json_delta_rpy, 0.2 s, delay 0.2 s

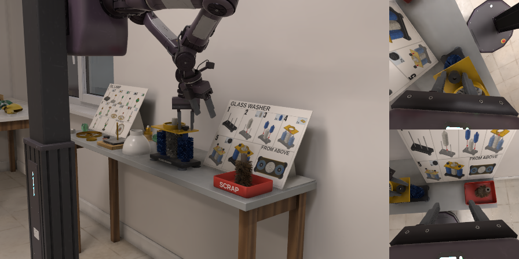R 366 -231 996, 43 0 -90, 1 -100 0, 71. L 445 -23 908, 0 0 -100, -81 59 0, 38. Base. Camera -641 -1403 1221, 62 76 -18, 77 -63 1

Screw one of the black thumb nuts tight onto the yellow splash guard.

{"left": {"position": {"x": -0.1, "y": -0.2, "z": 9.4}, "rotation": {"roll": 0.0, "pitch": 0.0, "yaw": 4.4}}}
